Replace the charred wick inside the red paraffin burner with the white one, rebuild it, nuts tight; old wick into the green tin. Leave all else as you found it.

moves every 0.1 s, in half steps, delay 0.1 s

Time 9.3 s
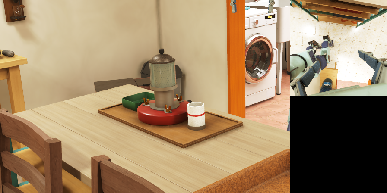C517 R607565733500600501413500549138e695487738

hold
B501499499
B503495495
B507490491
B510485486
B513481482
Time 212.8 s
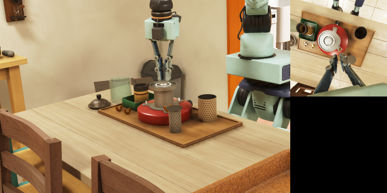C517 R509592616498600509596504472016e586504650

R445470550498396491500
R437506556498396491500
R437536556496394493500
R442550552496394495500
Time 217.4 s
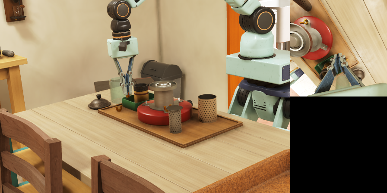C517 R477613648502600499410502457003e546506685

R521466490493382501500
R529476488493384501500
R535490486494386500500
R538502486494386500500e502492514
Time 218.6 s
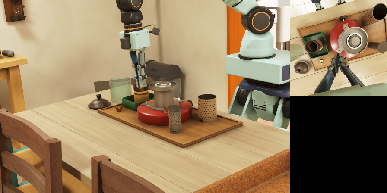C517 R490607642507600497560493420003e544505701

R503502500
R507516499501500502500e494504505
R513532500e488510510
R512536498e488510505
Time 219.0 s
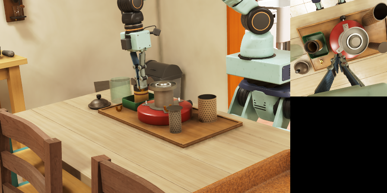C517 R491609642506600497560494420003e543505701

R509530498e492508499
R504522499e493508498
R502516499
R500512500
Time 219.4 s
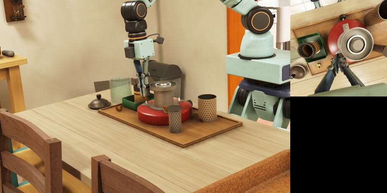C517 R493615642506600498560494420003e541507702

R500508500
R500504500
hold
hold
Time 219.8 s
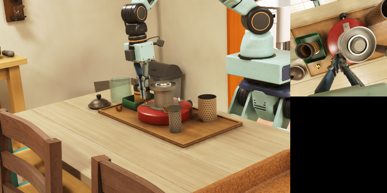C517 R493617641506600497560494420003e541508701

R500508500501500504500
R502514499502506506500
R502510499504538502500
R500502500503574497500
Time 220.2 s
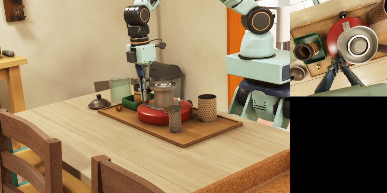C517 R493619641503600499556497417003e541507700

R498502501503598495500
R498502501505608493500
R498502501506612492500
R498502501506612492500
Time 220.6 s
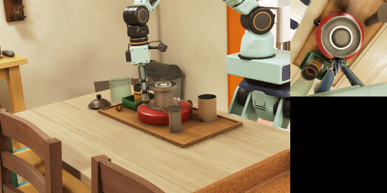C517 R493619641505600498484499401003e544505696

R498502501508612494500
R498502501509614495500
R498502501509614495500
R498502501509614495500
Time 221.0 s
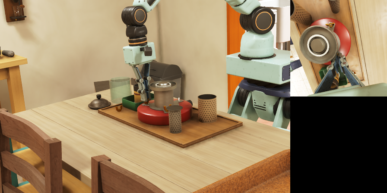C517 R493619641507600497416504447003e547504690

R500502500510614497500
R500502500510614497500
R499502498510614494500
R497502500510614494500
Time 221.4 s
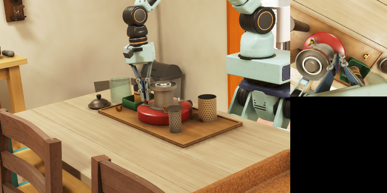C517 R493619641506600496405507530003e551502684

R497502500510612494500
R497502500509614495500
R497502500507614496500
R497502500507614496500
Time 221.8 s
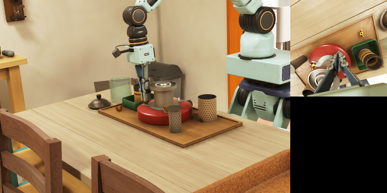C517 R493619641506600497461505592003e554502678

R497504500506612495500
R497504500506612495500
R497504500508614494500
R497504500509614495500
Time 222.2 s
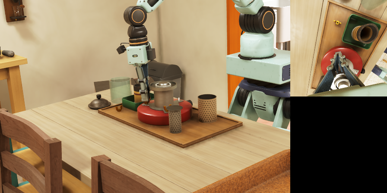C517 R493619641506600497544500590003e558503672

R497504500507614496500
R497504500507612496500
R497504500509612495500
R497504500510612494500
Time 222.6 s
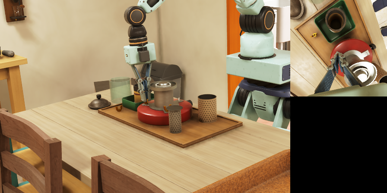C517 R493619641506600495597495525003e561504666

R497504500511614491500
R497504500511614488500
R497504500511604488500
R497504500511590491510
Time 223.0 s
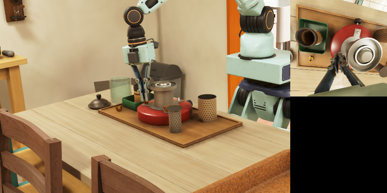C517 R493619641509600495582490444004e563507660

R497504500506552495505
hold
hold
R501502502
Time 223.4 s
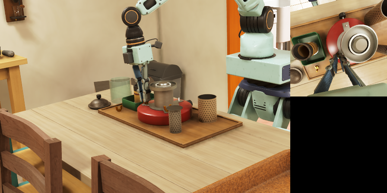C517 R492619641510599496560491420011e563510657

R498490501
R495478504500492500500
R495480504494452502500
R497490500490408506500
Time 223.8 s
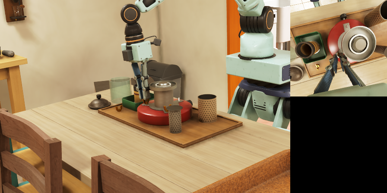C517 R492616642510599496565490425011e563509657

R497498500488388508500
R500498500490384506500
R500500500490386506500
R500500500488386505500
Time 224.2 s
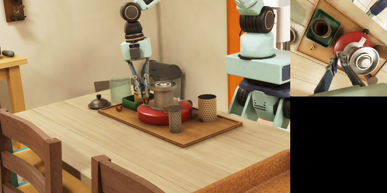C517 R491615642509600496600491499011e561506664

R500500500488384505500
R500500500487384506500
R500498500488384505500
R500498500488384505500
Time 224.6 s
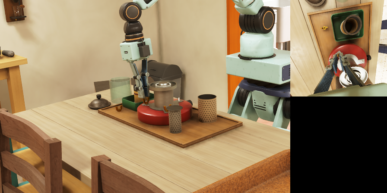C517 R491615642509599495565497576011e558504670

R500500500488384505500
R501500502488384505500
R500500500487384506500
R499500498487384506500
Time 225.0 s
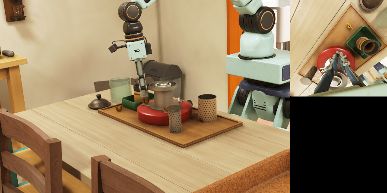C517 R491615642510599496483506598011e555503676

R500500500488386505500
R500500500488384505500
R501500502490386506500
R501500502490384506500
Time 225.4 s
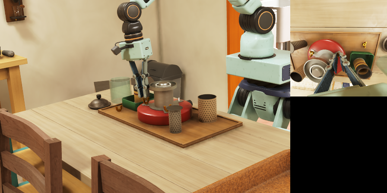C517 R491615642510599496414511549011e551503682

R502500499488386505500
R500500500488386505500e487504519
R500500500488384505500
R502500499488384505500
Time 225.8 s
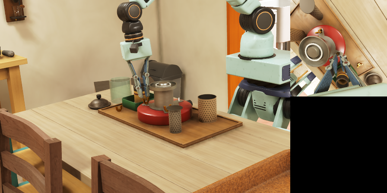C517 R491615642510599496407508465011e549503688

R498500501488384505500
R500500500488384505500
R500500500487384506500
R500500500487386506500
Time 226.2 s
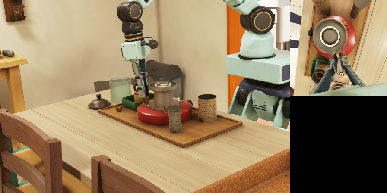C517 R491615642510599497467500405011e545505693

R503500500488384505500
R506500498488388505500
R506500498490410503500e479514531
R503502500493434501500e471524540
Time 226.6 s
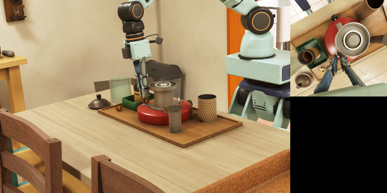C517 R492615642509599496548492413011e542507700

R500508500496464501500e473526533
R500514500497490500500e482520518
R502516499499504498500e488514508
R502514499502508499489e491512505
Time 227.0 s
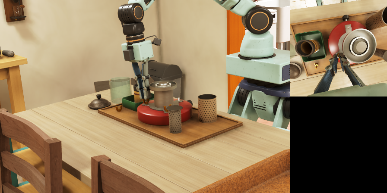C517 R492617642510599496567490426011e537511706

R502508499
R500502500500502500500
hold
hold
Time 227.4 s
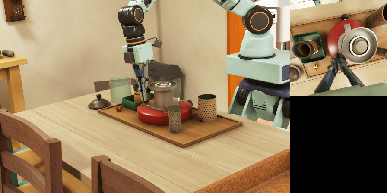C517 R493619641510599496564490424004e536513707

hold
hold
hold
R498500501503530500500
R498500501507562499500
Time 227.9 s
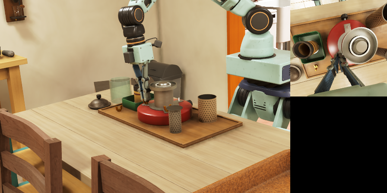C517 R493619641510599496562490422003e536513707

R498502501510586499500
R498502501512602498500
R498502501512610498500
R500502500512612498500
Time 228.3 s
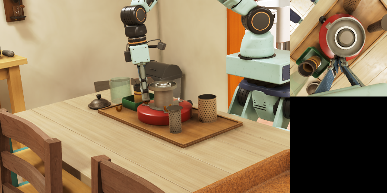C517 R493619641507600497500497400003e540509702

R498502501510614497500
R498502501509612498500
R498502501509610498500
R498502501510610497500
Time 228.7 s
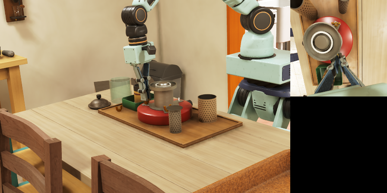C517 R493619641507600497425503433003e544505695

R500502500510610497500
R500502500510610497500
R500502500509612495500
R500502500509612495500
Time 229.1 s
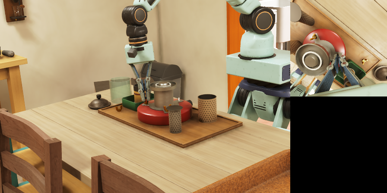C517 R493619641506600496401507511003e548503689

R500502500509610495500
R499502498510610494500
R497502500509610492500
R497502500508610494500
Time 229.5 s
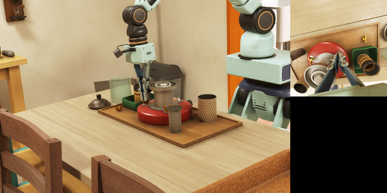C517 R493619641507600497442506581003e552502683

R498502501507610496500
R500504500507610496500
R497504500507612496500
R497504500508610494500
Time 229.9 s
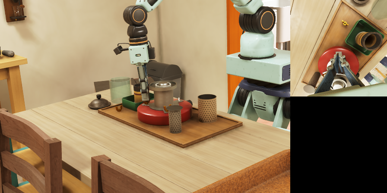C517 R493619641506600496522502598003e555502677

R497504500508610494500
R498504501507610496500
R498504501507610496500
R498504501509610495500
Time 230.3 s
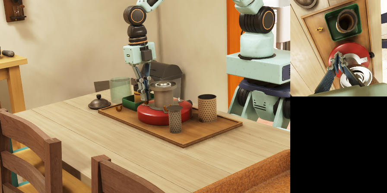C517 R493619641506600496587497550003e558503671

R497504500510610494500
R497504500512610492500
R497504500511610491500
R497504500511606491500
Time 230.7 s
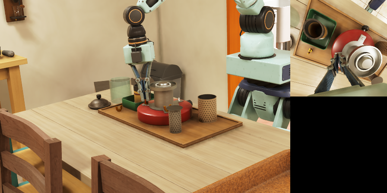C517 R493619641508600496595491469003e561505665

R497504500509588492500
R497504500506562495510
R497504500503534495505
hold
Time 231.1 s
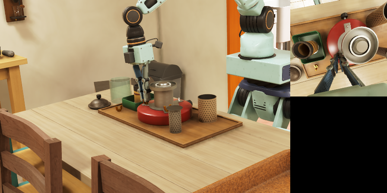C517 R492619641509599496561491422011e562508660

hold
R501498502
R498488501
R496478501498492501500
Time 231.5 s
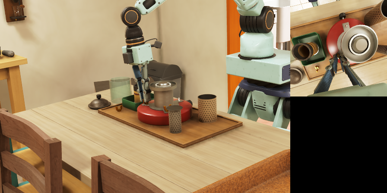C517 R492619642511599496560490420011e561508660

R496482501495452504500
R497492503490408506500
R497498503488388508500
R498498501490386506500
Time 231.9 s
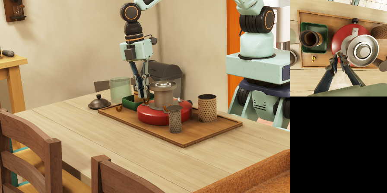C517 R491616642509599496589490456011e561506664

R499498498490386506500
R499500498488386505500
R500500500488384505500
R500500500487382506500
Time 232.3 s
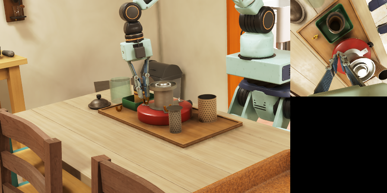C517 R491615642509599496591493541011e558504670

R503500500488384505500
R501500502488384505500
R500500500488386505500
R500498500488386505500
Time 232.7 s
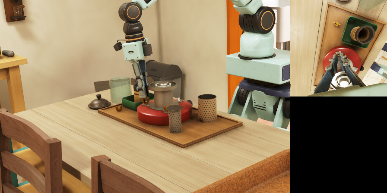C517 R491616642510599496527502596011e555503676

R500498500488384505500
R500500500488384505500
R500500500488384505500
R500500500488386505500
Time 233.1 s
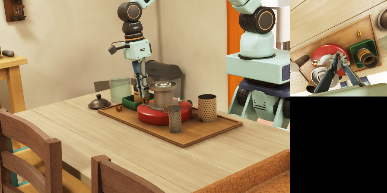C517 R491615642510599496443509582011e552503682

R500500500488386505500
R500500500487384506500
R500500500487386506500
R501500502488384505500
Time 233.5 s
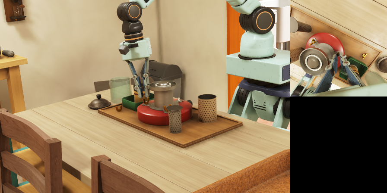C517 R491615642510599496401510508011e548503688

R500502500490386506500
R500500500488386505500
R500500500488384505500e479512534
R500500500488384505500
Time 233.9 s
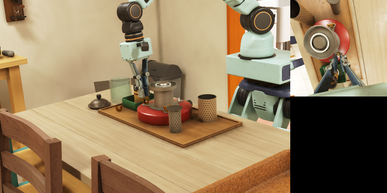C517 R491615642510599497430505428011e545505694

R500500500488384505500
R500500500487384506500
R503500500487386506500
R504500499488390505500
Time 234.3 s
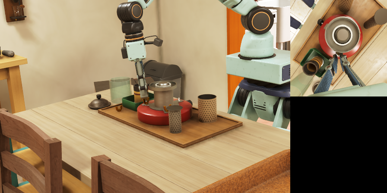C517 R491616642509599496510495401011e541508701

R506500498490408503500
R503502497493434501500e482518526
R503508500496464501500
R500516500e485518513
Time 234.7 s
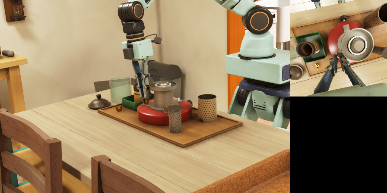C517 R492616642510599496565490425011e537511706

R500516500500504500500
R500514500502508499489
R502508499502506499500
hold
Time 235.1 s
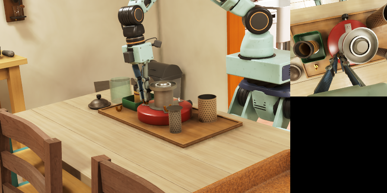C517 R493619642510599496565490424008e535514708

hold
R498500501
hold
hold
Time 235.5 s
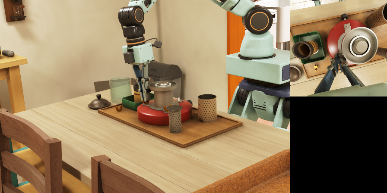C517 R493619641510599496564491424003e535514707

hold
R498500501502530499500
R498500501506562500500
R498500501510586499500
R498500501512602498500
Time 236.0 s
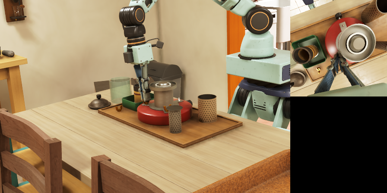C517 R493619641509600496546492412003e537512706

R498500501512610498500
R498500501512612498500
R498502501510612497500
R498502501509612498500
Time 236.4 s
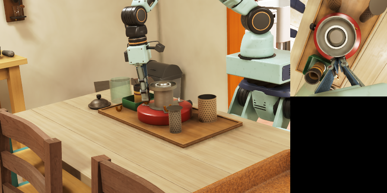C517 R493619641507600497469500405003e541507699

R498502501509612498500
R498502501510612497500
R498502501510610497500
R500502500510612497500
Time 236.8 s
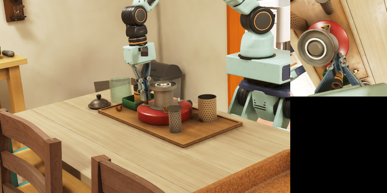C517 R493619641507600497409505460003e545504693

R500502500509612495500
R500502500509610495500
R500502500510612494500
R500502500510610494500
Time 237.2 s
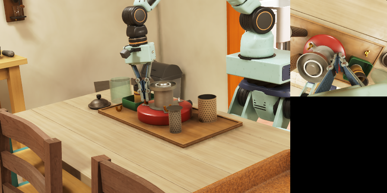C517 R493619641506600496409507542003e550503687

R500502500509610495500
R500502500507610496500
R500502500508610494500
R498502501508610494500
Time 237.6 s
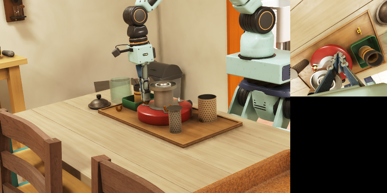C517 R493619641505600497471505595003e553502681

R500502500506612495500
R500502500507612496500
R500502500509612495500
R500502500509610495500
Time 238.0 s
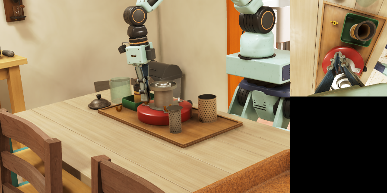C517 R493619641506600497552500585003e557502675

R498502501507610496500
R498504501507610496500
R500504500510608497500
R499504498512610495500
